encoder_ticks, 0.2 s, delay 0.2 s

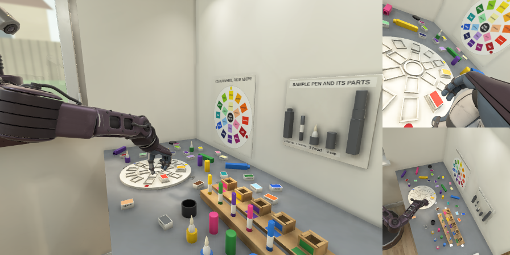R joints 81 80 -97 111 71 -38 28, 469 -303 71, -1 12 -99, 98 21 1, 36, tips 13 15 105, 20 64 105, 5 64 105, -8 34 56, -18 33 50. Torso joints 620. Base. Camera 168 -892 349, 60 78 -19, 79 -61 -1
2967,2960,945,3309,2859,1610,2372,36,13,15,105,20,64,105,5,64,105,-8,34,56,-18,33,50,620,0,0,2048

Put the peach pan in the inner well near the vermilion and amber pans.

2959,3025,950,3302,3117,1611,1940,37,13,15,105,20,64,105,5,64,105,-8,34,55,-18,33,50,620,0,0,2048
